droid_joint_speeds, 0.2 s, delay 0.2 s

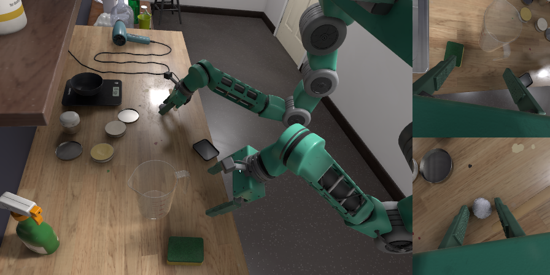R joints 20 -23 14 116 154 87 -25, 424 -396 12, 51 -20 -84, -36 -93 0, 54. L joints -19 -52 55 123 142 115 -30, 354 110 187, 51 -19 -84, -23 -97 8, 104. Torso joints 542. Base. Camera 529 439 749, -25 -65 -72, -97 19 16

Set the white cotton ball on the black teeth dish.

[0.00, 0.00, 0.00, 0.00, 0.00, 0.00, 0.00, 0.81, 0.00, 0.00, 0.00, 0.00, 0.00, 0.00, 0.00, 0.00, 0.000, 0.000, 0.000, 0.00]
